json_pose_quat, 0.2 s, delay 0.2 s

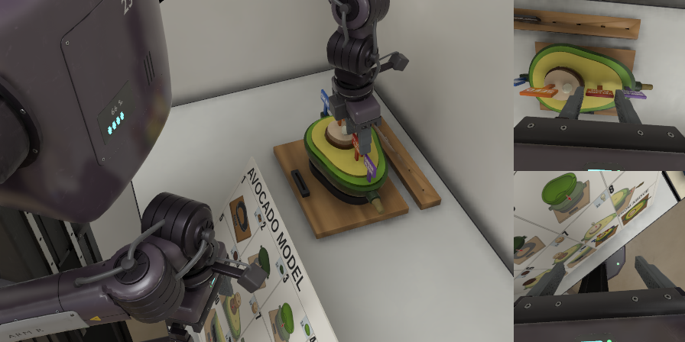R 214 -57 198, 9 0 -100, 0 -100 0, 110. L 328 413 158, 10 10 -99, 58 -81 -2, 48. Base. Camera 447 -454 955, -25 66 -71, 95 31 -5
{"right": {"position": [0.214, -0.057, 0.198], "rotation": [0.001, 0.999, 0.000, 0.043], "gripper": 0.110}, "left": {"position": [0.328, 0.413, 0.158], "rotation": [0.032, -0.950, -0.303, -0.061], "gripper": 0.048}, "base": [0.000, 0.000, 0.000]}

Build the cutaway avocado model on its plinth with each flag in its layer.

{"right": {"position": [0.213, -0.057, 0.198]}, "left": {"position": [0.328, 0.413, 0.161]}}
